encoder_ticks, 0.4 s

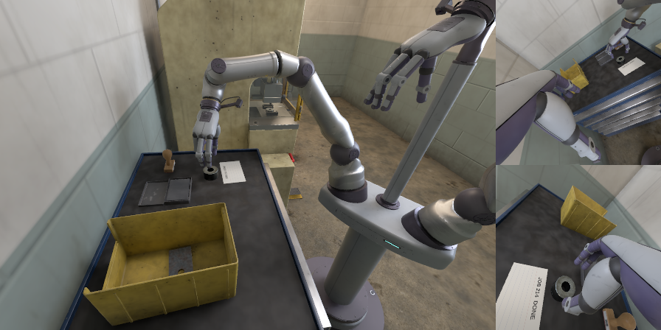R joints 25 20 67 21 66 -69, 499 -472 1037, 7 5 -100, 83 56 9, 68, tips 17 9 137, 26 93 138, 6 94 138, -11 31 89. L joints -69 17 67 -29 84 34, 315 -58 1301, 0 0 -100, -87 50 0, 106, tips 17 12 136, 28 -115 137, 6 -116 138, -18 -116 134. Camera 864 33 1437, -61 -56 -57, -70 72 4
2332,2276,2805,2285,2796,1263,68,17,9,137,26,93,138,6,94,138,-11,31,89,1264,2242,2814,1716,2999,2431,106,17,12,136,28,-115,137,6,-116,138,-18,-116,134

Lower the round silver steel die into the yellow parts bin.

2340,2280,2867,2297,2728,1244,58,17,13,137,26,89,138,5,90,137,-11,31,88,1264,2242,2814,1716,2999,2431,106,17,12,136,28,-115,137,6,-116,138,-18,-116,134
